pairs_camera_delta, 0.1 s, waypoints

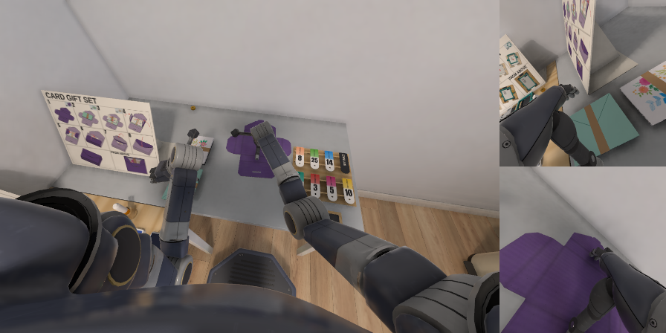R 39 -99 830, 0 54 84, 9 -84 53, 96, tips 15 -36 106, 21 130 107, 4 131 108, -13 131 104, -30 123 86. L -268 38 650, 1 45 89, 98 15 -9, 96, tips 15 26 115, 21 -119 116, 4 -119 117, -13 -120 113, -28 -116 93. Base. Head 10 57. Camera 643, 0 -54 -84

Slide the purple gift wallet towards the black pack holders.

R: position x=-1 y=+3 z=+5 rotation rx=-0.1 ry=+0.3 rz=+0.0 thumb thumb_x=+0 thumb_y=+0 thumb_z=+1 middle middle_x=+0 middle_y=-1 middle_z=+1 ring ring_x=+0 ring_y=+0 ring_z=+0 little little_x=-1 little_y=+3 little_z=-3 | L: position x=+0 y=-1 z=+0 thumb thumb_x=+0 thumb_y=+0 thumb_z=+0 middle middle_x=+1 middle_y=-1 middle_z=-1 ring ring_x=+0 ring_y=+0 ring_z=+0 little little_x=-1 little_y=-1 little_z=-1 | base forward=+0 left=+0 turn_left=-0.1 | head pan=-0.2 tilt=-0.1
